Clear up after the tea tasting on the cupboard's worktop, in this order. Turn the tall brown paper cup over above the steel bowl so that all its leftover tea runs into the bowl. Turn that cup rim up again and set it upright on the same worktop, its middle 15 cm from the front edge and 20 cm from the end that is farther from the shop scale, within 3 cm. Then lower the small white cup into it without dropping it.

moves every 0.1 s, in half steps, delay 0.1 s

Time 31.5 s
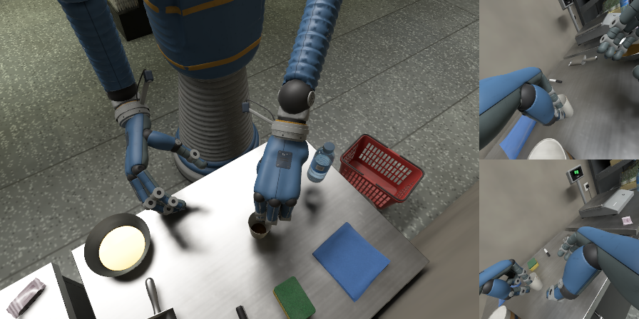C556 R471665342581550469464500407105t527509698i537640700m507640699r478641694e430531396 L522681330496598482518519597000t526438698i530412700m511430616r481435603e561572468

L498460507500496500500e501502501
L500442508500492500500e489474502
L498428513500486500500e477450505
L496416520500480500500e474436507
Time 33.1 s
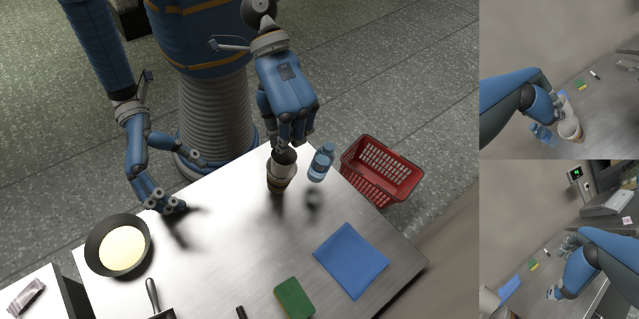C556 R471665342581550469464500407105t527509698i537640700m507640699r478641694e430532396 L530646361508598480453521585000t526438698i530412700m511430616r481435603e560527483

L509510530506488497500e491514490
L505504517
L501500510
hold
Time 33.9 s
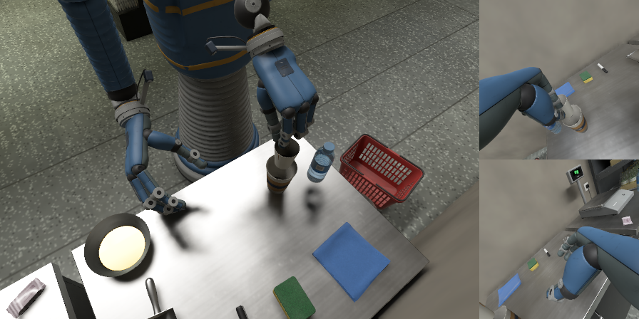C556 R471665342581550469464500407105t527509698i537640700m507640699r478641694e430532396 L532648367511598484445519581000t526438698i530412700m511430616r481435603e559526483

L503498506
hold
hold
hold
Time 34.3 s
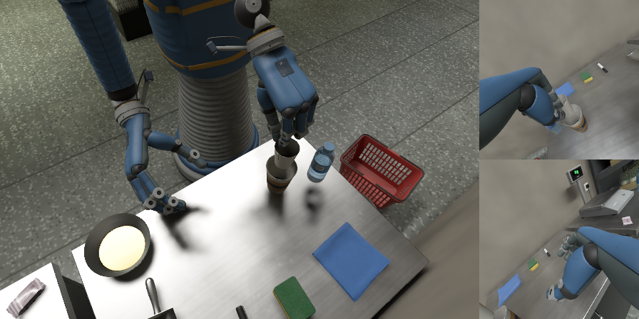C556 R471665342581550469464500407105t527509698i537640700m507640699r478641694e430532396 L532648368511598484445519581000t526438698i530412700m511430616r481435603e559526483

L501504504
L500514506
L498530510500498500500e514542479
L497542511e525558474
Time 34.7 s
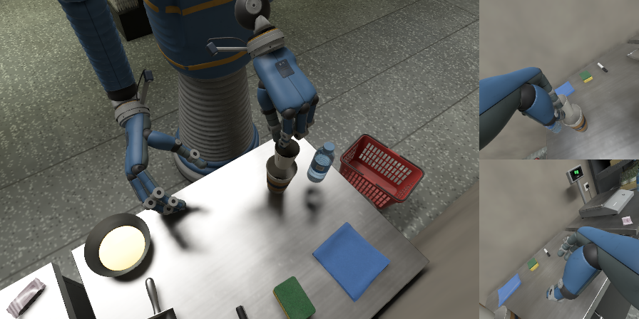C556 R471665342581550469464500407105t527509698i537640700m507640699r478641694e430532396 L532650368511598484445519581000t526438698i530412700m511430616r481435603e559527483

L495552513e521562473
L494552514499500501500e507548478
L494544514
L495534513
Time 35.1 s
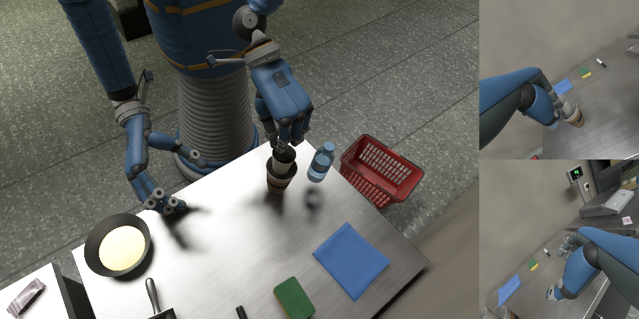C556 R471665342581550469464500407105t527509698i537640700m507640699r478641694e430532396 L532659369511598484444519581000t526438698i530412700m511430616r481435603e562535479

L497526508e505536485
L500524506e513542485
L503520503e519546485
L504518502e518544487
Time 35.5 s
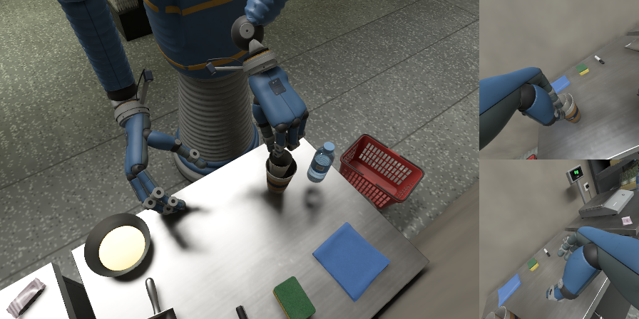C556 R471665342581550469464500407105t527509698i537640700m507640699r478641694e430532396 L531666370511598484445519581000t526438698i530412700m511430616r481435603e563539478

L501514501
L501512501
L500510503
L501506501m500500499r500499499
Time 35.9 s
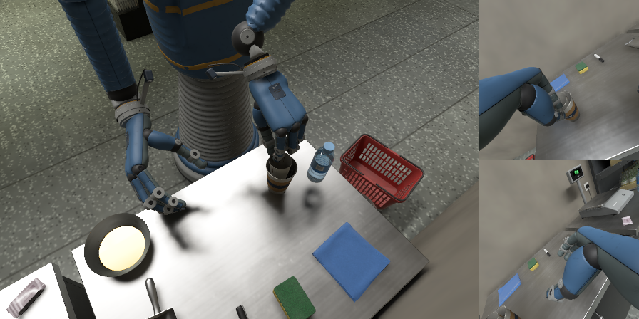C556 R471665342581550469464500407105t527509698i537640700m507640699r478641694e430532396 L531669370511598484444519581000t526439698i530411701m511430616r481435603e565544476

hold
hold
hold
hold
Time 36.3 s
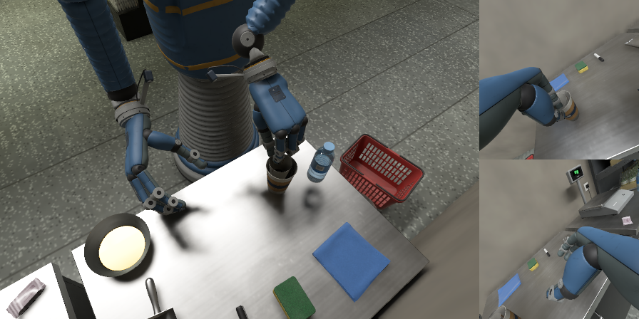C556 R471665342581550469464500407105t527509698i537640700m507640699r478641694e430532396 L531670370511598484444519581000t526440698i530411701m511430615r481434602e565544476

L500502503
L500506503
L501512501
L503518500
